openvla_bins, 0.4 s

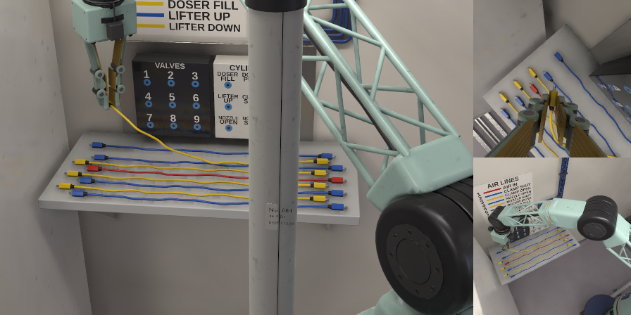R -296 -139 1685, -5 84 55, 83 -27 49, 13. Camera 856, -1 -88 -48

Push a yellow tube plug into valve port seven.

151 123 132 129 180 156 0
